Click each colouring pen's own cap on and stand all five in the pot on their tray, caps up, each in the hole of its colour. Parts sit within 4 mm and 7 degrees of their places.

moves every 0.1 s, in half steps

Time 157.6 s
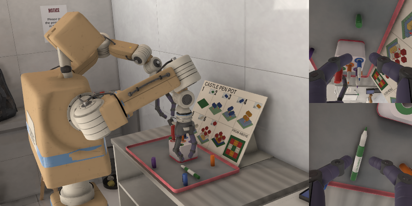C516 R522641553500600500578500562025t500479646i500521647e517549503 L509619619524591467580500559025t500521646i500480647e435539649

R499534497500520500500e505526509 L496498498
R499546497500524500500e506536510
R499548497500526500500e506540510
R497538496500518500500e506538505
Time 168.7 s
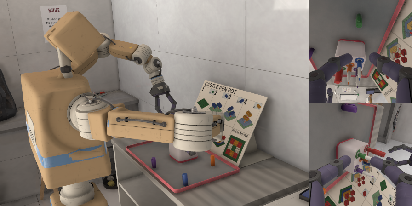C516 R519623546466549580471413540029t500477646i500523646e517571440 L509619619524591467580500559025t500521646i500480647e435539649

R499504470503464444500e499470502
R497504470503460444500e502468501
R497504470502460445500e499472502
R499506470502458445500e499472506
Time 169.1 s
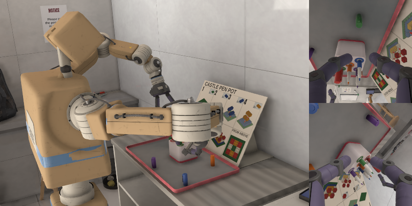C516 R519625539468562571425437521029t500477646i500523646e517565439 L509619619524591467580500559025t500521646i500480647e435539649

R497506470501456447500
R497504470500454449500
R497506470501452452500
R497506470501450452500
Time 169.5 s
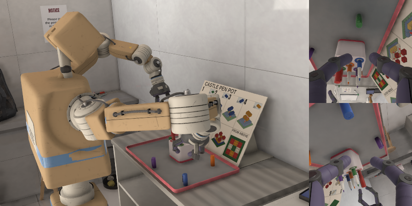C516 R519627531470573561405469490029t500477646i500523646e516560439 L509619619524591467580500559025t500521646i500480647e435539649

R496506471501448453500
R497510470498448454500
R498518477498458463500
R496528485498474477500
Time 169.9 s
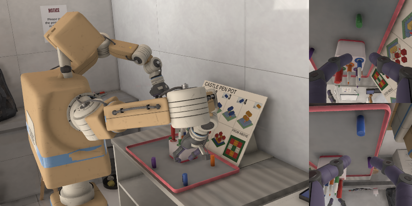C516 R519630526473581552408495461029t500477646i500523646e515556439 L509619619524591467580500559025t500521646i500480647e435539649

R497528492499488488500
hold
hold
R497496501500500500500
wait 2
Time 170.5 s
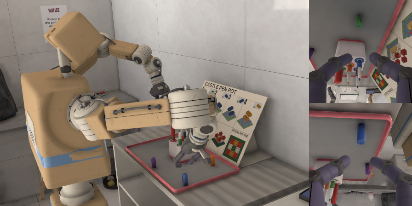C516 R519634525475582551411500455029t500477646i500523646e516557440 L509619619524591467580500559025t500521646i500480647e435539649

R496516503
R496536505e511510514
R496548505e513520520
R496548505e513534511
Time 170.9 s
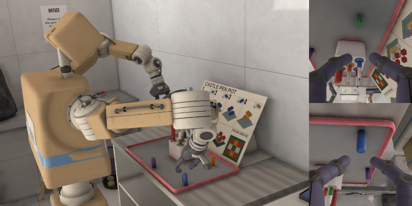C516 R519641526474582551411499455029t500477646i500523646e518560442 L509619619524591467580500559025t500521646i500480647e435539649

R496538503
R497518501
R497506501
hold
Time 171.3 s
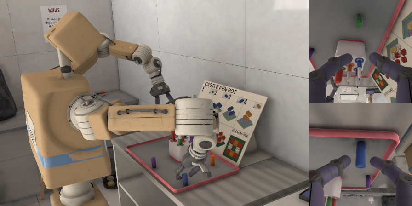C516 R518647526474582551410500455029t500477646i500523646e519564443 L509619619524591467580500559025t500521646i500480647e435539649

hold
hold
Rt500505500i500495500
hold
Rt500505500
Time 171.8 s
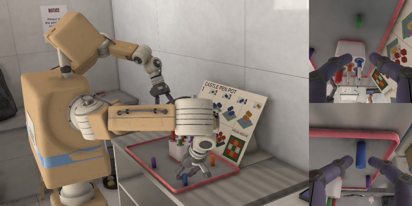C516 R518647526475582551410500455021t500481646i500519646e519564443 L509619619524591467580500559025t500521646i500480647e435539649

Rt500505500i500495500
Rt500505500i500495500
Rt500505500
Rt500503500i500498500
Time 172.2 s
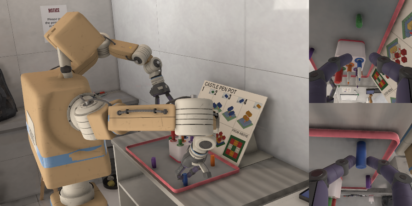C516 R518647526475582551410500456013t500486647i500516647e519564443 L509619619524591467580500559025t500521646i500480647e435539649

Rt500503498i500495498
Rt500506497i500490496
Rt500508496i500486494
Ri500487495
